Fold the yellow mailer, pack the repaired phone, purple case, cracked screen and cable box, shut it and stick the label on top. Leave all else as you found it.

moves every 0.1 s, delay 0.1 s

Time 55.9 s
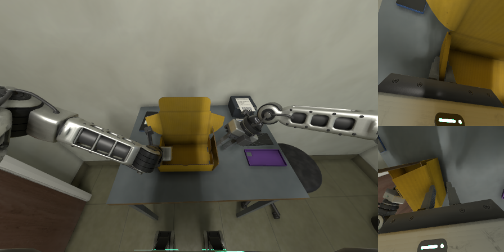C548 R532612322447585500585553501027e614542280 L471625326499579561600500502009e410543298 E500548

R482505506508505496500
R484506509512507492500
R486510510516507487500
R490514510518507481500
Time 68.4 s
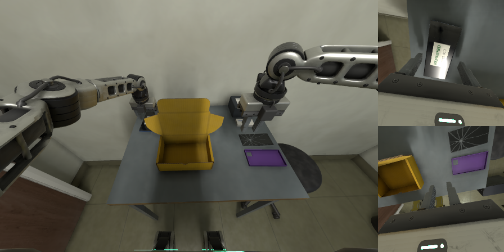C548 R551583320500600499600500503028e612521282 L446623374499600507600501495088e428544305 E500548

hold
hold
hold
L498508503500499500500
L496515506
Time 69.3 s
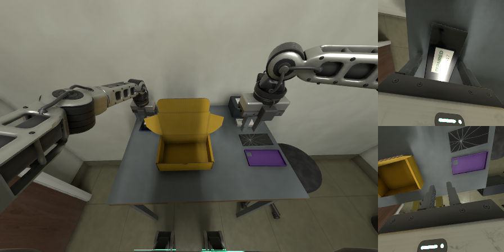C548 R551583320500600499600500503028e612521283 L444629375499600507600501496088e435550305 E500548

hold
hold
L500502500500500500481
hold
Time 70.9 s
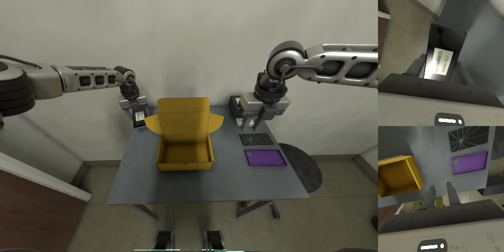C548 R551582320500600499600500503028e612520282 L438612364496600506592501540072e413532301 E500548

L486494475500469499500e476487485
L487495474500469500500
L487495474499470500500
L486495475499470500500
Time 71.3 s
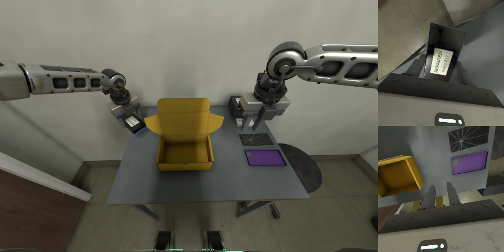C548 R551583320500600499600500503028e612521282 L432610353495600504564500577072e403527294 E500548

L487495475500469500500
L490495476500469500500
L494496476500470500500
L499496471499474500500
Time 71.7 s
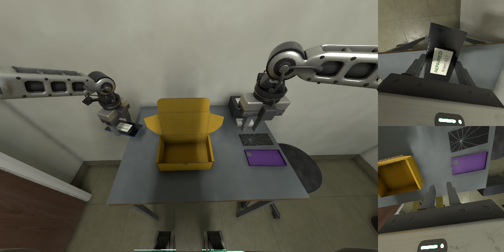C548 R551583320500600499600500503028e612521282 L427608342494600501522500597072e395524288 E500548

L504496465499480500500
L515497459500488500500e486500484
Re499497500 L526498456
L528499461
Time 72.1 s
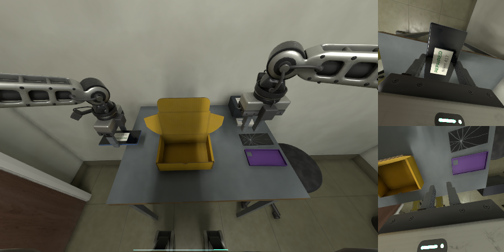C548 R551582320500600499600500503028e612520282 L430607328494600499498500600072e388522281 E500548

L523499469
L513500482
L505500495
hold
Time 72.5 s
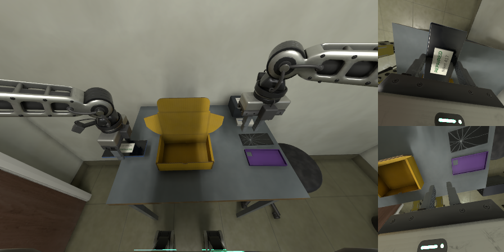C548 R551582320501600499600500503028e611519282 L440606315493600500497500600072e388522280 E500548

hold
L514499501
L529500502
L542500503
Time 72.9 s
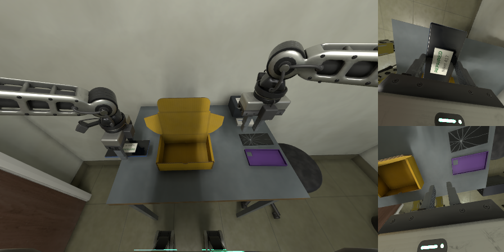C548 R551582320501600499600499503028e612520283 L444606315494600499497501600072e389522282 E500548

L550500504
L555500504
L557500504e547500530
L557500504
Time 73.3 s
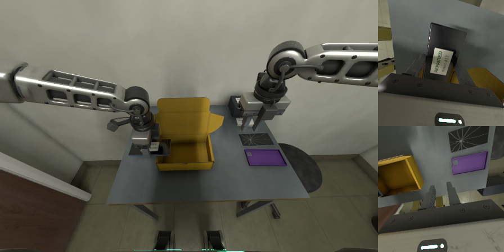C548 R551582320501600499600499503028e612520282 L466607317493600499497501600072e404523295 E500548

L557500504
L554502504
L548506504
L530520503
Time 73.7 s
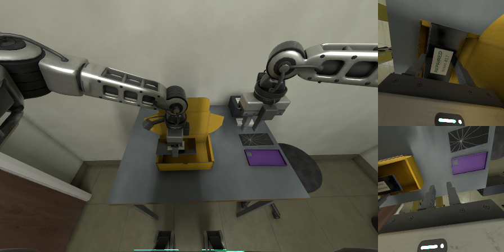C548 R551583320501600499600499503028e611519282 L490608319493600499497501600072e426525305 E500548

L512534503
L502538503
L500533502
L499526501
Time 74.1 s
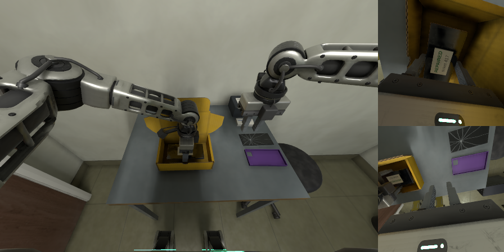C548 R551582320501600499600499503028e612520282 L496622320493600499497501600072e436533307 E500548

L499519501
L499510500
L500503500
hold
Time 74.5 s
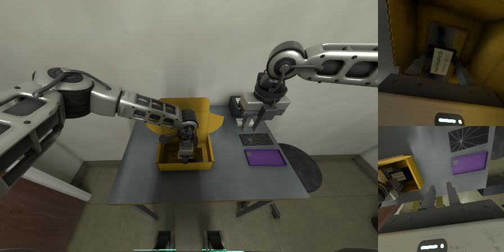C548 R551582320500600499600500503028e612520282 L496628321493600499497500600072e438539307 E500548

hold
L500500500500500500500
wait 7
R500500500500500500540 L500500500500500500511
R500500500500500500540
R500500500500500500540
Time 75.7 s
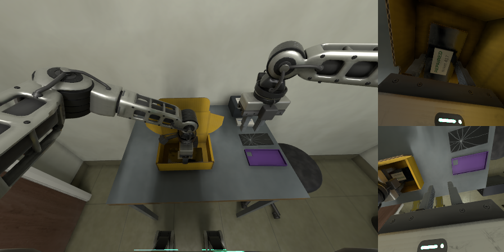C548 R551582320500600499600500503049e612520282 L496628320493600500497500600072e438539307 E500548

R500500500500500500522
hold
hold
R502502500500502500500 L500496500
R508507500500511500500 L500483500
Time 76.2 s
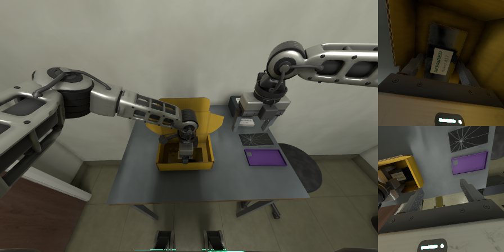C548 R551582320500600499600500503090e611520282 L496628320493600500497500600083e438539307 E500548

R514513499500520500500 L500467500
R517516499500523500500 L500457498499500500500
R518516499500524500500 L496455496499501500500
R518517499500525500500 L479464494500504499500
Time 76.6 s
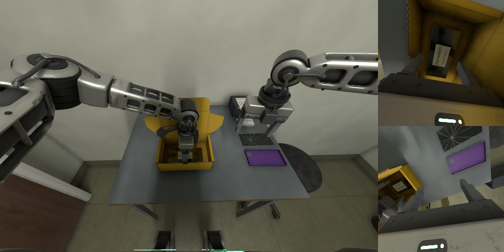C548 R556587319500600499598500479090e614522279 L496616320494600500497500600083e435531307 E500548

R517517499500525500500 L461476492500507498500
R517516500500525500500 L449486491499509497500
R518516499500525500500 L445491491499512497500
R518517499500525500500e507503490 L448490492499516497500e448491471
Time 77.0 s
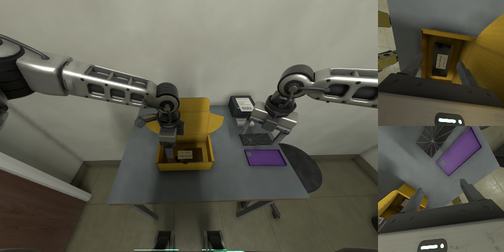C548 R563594319500600499585500448090e618526275 L484604317496600500505500600083e417523302 E500548

R518517499500525500500 L454488494500520497500
R518516500500525500500 L466487497500526499500
R518516499500525500500 L476487500499531501500
R518517499500525500500 L481485502499533501500
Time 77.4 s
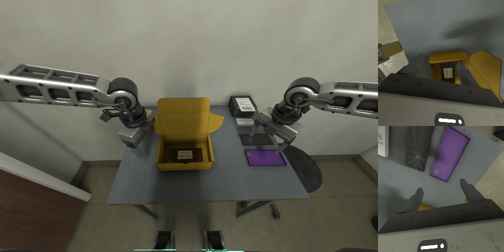C548 R572602319499600499555500417090e621528270 L461599314501600500537499593083e397521289 E500548

R518517499500524499500 L481485502500533500500
R517515499500524499500 L482484501500533500500
R515515499501523500500 L482484501500533501500e490493487
R513519499500519500500 L482484502500533501500
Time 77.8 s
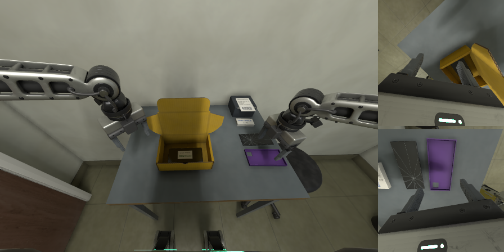C548 R579609318500600499521499402090e623531266 L453592315501600500577500564083e391519283 E500548

R510522500500512500500 L482484502500534500500
R505524500500505500500 L482484502499534500500
R501523500 L484485502500530500500
R500514500 L490491501500518500500
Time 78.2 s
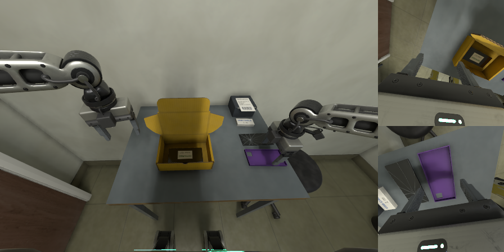C548 R584617318499600499501499400090e623534266 L446586315500600500597500525083e386518276 E500548

R500504500
hold
hold
hold
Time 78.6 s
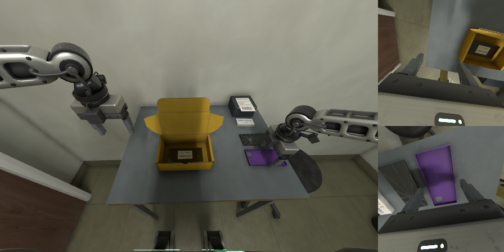C548 R584622318499600499501499400090e623535267 L442582316500600499600500503083e384518274 E500548

hold
hold
L501500500
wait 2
R500502500
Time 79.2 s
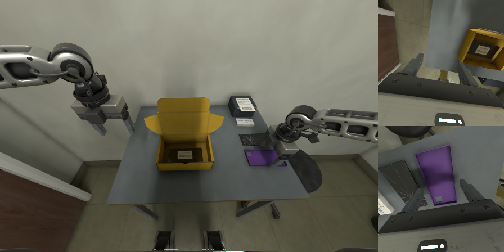C548 R584622318499600499501499400090e623535267 L443582316500600499600500503083e384518274 E500548

R501508501
R502515503
R501517502e495503509
R500515501
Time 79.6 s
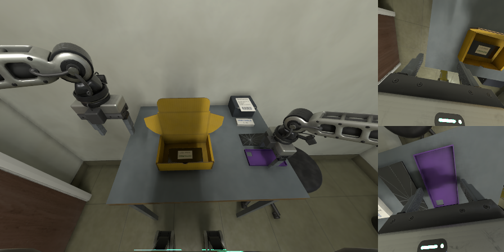C548 R584627319499600499501499400090e622536268 L443582316500600499600500503083e384518274 E500548

R500508500
hold
hold
R500503499500500500486
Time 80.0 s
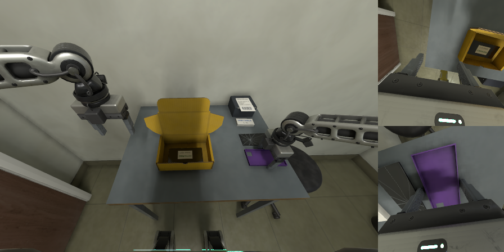C548 R584629319499600500501500400090e621537270 L443582316500600499600500503083e385518275 E500548

hold
hold
R500503500500500500497
R501500500
R501488500
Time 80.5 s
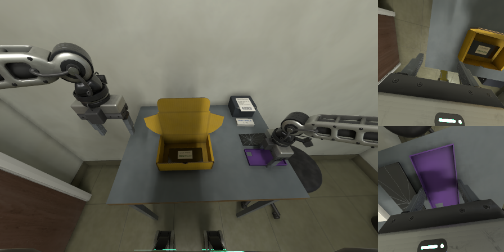C548 R584629319499600500501500400077e621537270 L443582316500600499600500503083e385518275 E500548

R499473500500500500496
R491464500500500500509
R482463500
R468472501499499500500
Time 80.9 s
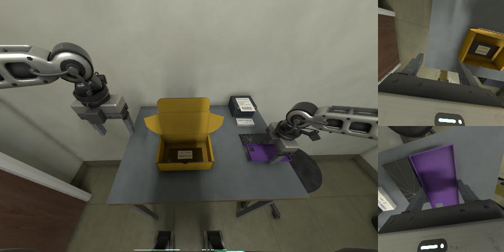C548 R581617319499600500501500400077e623534267 L443582316500600499600500503083e384518275 E500548

R455482501
R450487500500499500500e482494530 L500501500
R453489500500498500500e479493529
R460491500
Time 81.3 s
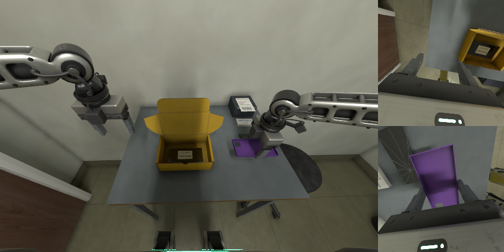C548 R563610319500600500502500400077e618531276 L443583316500600499600500503083e385518274 E500548

R469493500
R483496500
R495499500
hold
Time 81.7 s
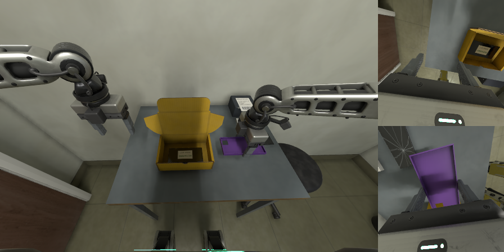C548 R552606319500600499503499400077e611529284 L443582316500600499600500503083e385518274 E500548

hold
L500500500
R498500500
R487500500
R474500501
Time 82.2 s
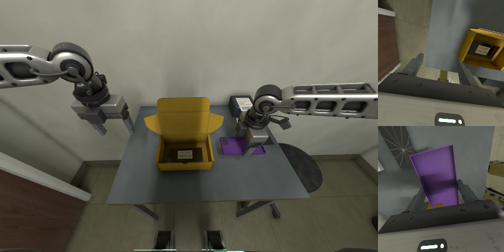C548 R552606319499600499503499400077e611529284 L443582316500600499600500503083e385518274 E500548

R461500501
R453501501
R448501501e461501528
R446500500e456501527
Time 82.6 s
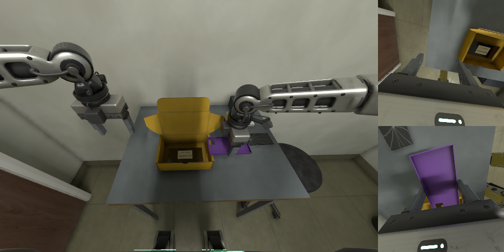C548 R536607319500600499503499400077e600530294 L443582316500600499600500503083e385518275 E500548

R445500500e454502523
R446501500
R447501501
R452504502
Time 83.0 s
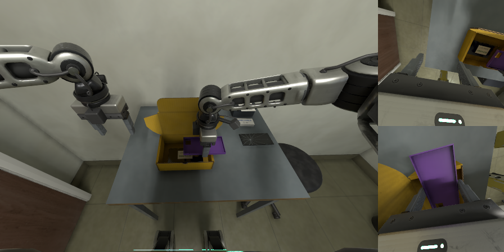C548 R512607319500600499503499400077e579532305 L443582316500600499600500503083e385518275 E500548

R468518502
R485531502
R496534502
R500530502
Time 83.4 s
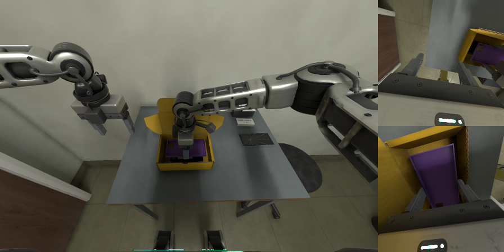C548 R498612320500600499503499400077e565538307 L443582316500600499600500503083e385518275 E500548

R501525502
R501519501
R500510500
hold
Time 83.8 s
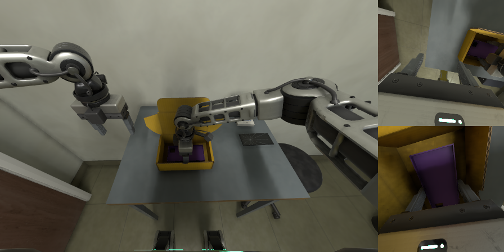C548 R497626321500600499503499400077e563544307 L443582316500600499600500503083e385518274 E500548

hold
hold
R500500500
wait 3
R500500500500500500510
hold
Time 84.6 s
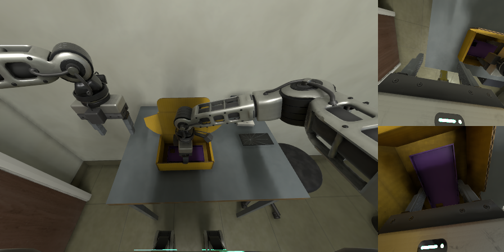C548 R497626321499600499503499400077e563544307 L443582316500600499600500503083e385518274 E500548

hold
hold
R500494500
R500479500
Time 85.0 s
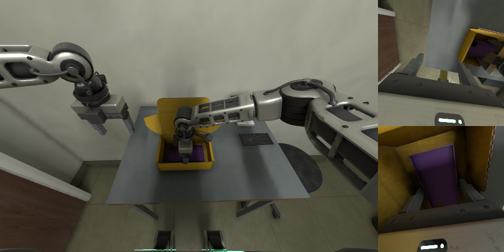C548 R497626321499600499503499400087e563544307 L443582316500600499600500503083e384518274 E500548

R501463499
R503454497
R512458496
R533475497
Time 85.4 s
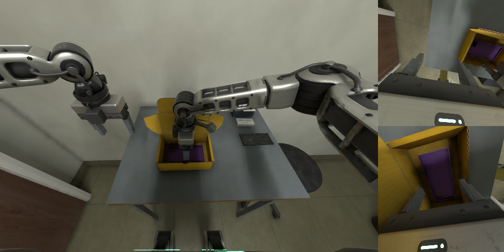C548 R498610320499600500503500400087e566536307 L443582316500600499600500503083e385518274 E500548

R552491498
R561498499500499500500
R561500499
R561500499e550495472
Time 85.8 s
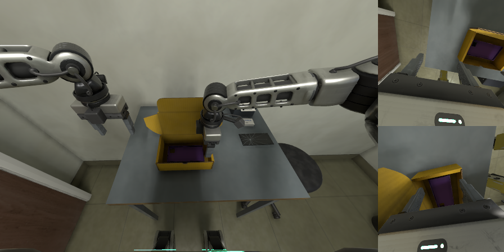C548 R521605319499600500504500400087e585531302 L443582316500600499600500503083e384518274 E500548

R561500501e545494470
R560502505
R558504513
R555508523
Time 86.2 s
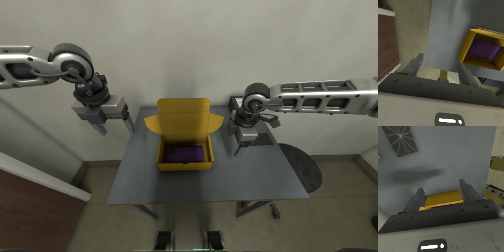C548 R547606321499600500504500400087e606530289 L443583316500600499600500503083e384518275 E500548

R552510530
R550512533500499500500
R548512533
R545513531
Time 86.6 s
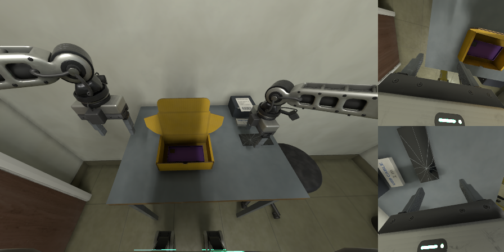C548 R570610334499600500505500400087e614532281 L443583316500600499600500503083e384518275 E500548

R537518526
R521527515e493510508
R507528506e492509509
R501516501
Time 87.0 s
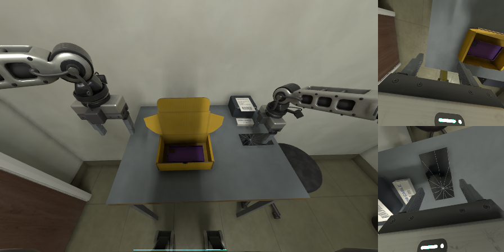C548 R583620343499600499505499400087e612536283 L443582316500600499600500503083e384518274 E500548

R500504500
hold
hold
R500508502
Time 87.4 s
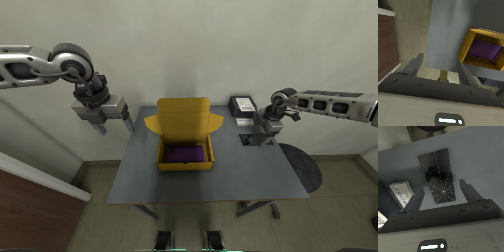C548 R583622343499600500505500400087e611537284 L443582316500600499600500503083e385518275 E500548

R500515503500501500500
R500518502
R499515501
R500509500
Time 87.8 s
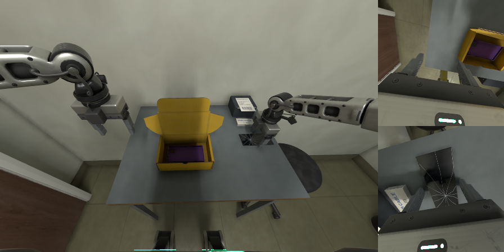C548 R583628344499600500504500400087e610540285 L443582316500600499600500503083e385518274 E500548

R500503500
hold
hold
R500503500500500500481
hold
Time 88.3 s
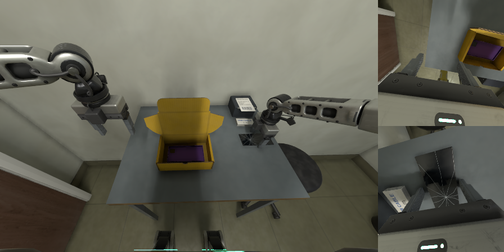C548 R583629344499600500504500400086e609541286 L443582316500600499600500503083e385518275 E500548

hold
hold
R500493500
R500477500
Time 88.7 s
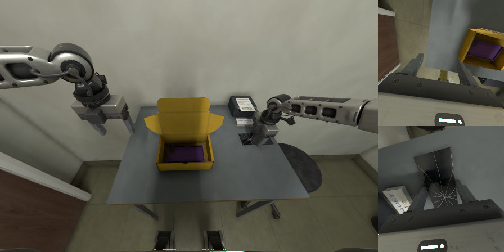C548 R583629344499600500504500400069e609541286 L443582316500600499600500503083e385518275 E500548

R494463495500499500500
R484461487500498500500
R472469478500497500500
R461480469499495500500
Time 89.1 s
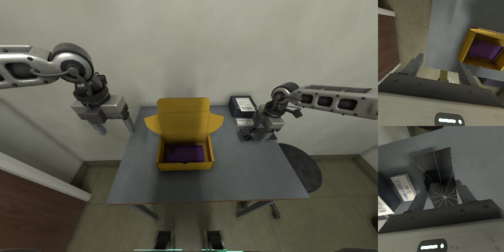C548 R578614340499600500506500400069e613535282 L443582316500600499600500503083e385518275 E500548

R455487464499495500500
R455489464500495500500e498493504
R460491468500495500500e494492506
R467492474499496500500
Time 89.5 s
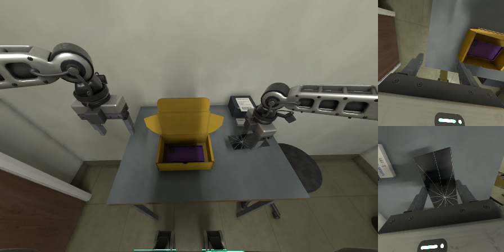C548 R559608325499600500514500401069e613531282 L443582316500600499600500503083e385518275 E500548

R478495482499497500500
hold
hold
hold
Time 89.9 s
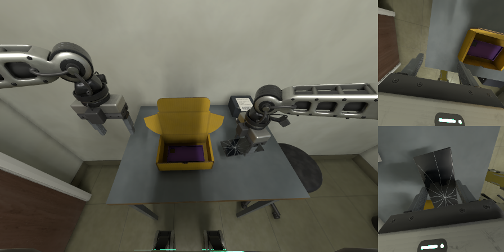C548 R552606319500600500518500402069e611530284 L443582316500600499600500503083e385518275 E500548

R500500500
R497500500
R485500500
R471500501
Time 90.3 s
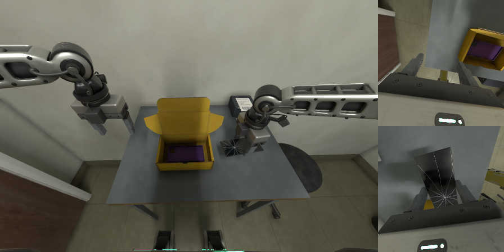C548 R551606319500600499517499402069e611530284 L443582316500600499600500503083e384518275 E500548

R456500501
R446501501
R442501501
R441500501e450502528
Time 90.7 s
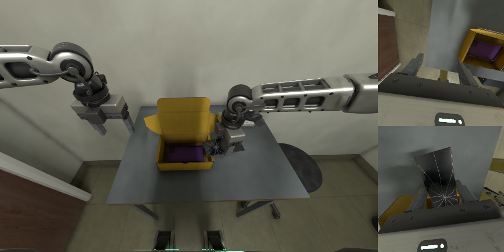C548 R531607319500600499518499402069e599531295 L443582316500600499600500503083e385518274 E500548

R440500502
R441502501
R450509501
R462517502
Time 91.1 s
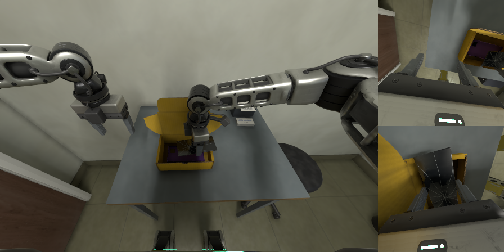C548 R508607320500600499517499402069e576533306 L443582316500600499600500503083e385518274 E500548

R480526503
R494532503
R501529502
R501522501
